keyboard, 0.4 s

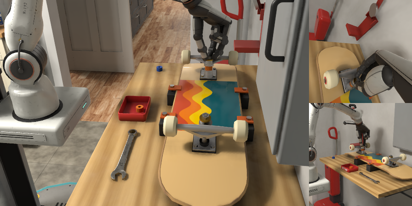R 172 431 1079, 1 98 -19, 87 8 49, 8, tips 22 53 176, 34 81 177, 8 83 178, -15 61 80, -31 60 72. Base. Camera 573, -2 50 87, 100 4 0

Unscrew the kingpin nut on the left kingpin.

> d1 r1 w1 i1 q13 j3 x8
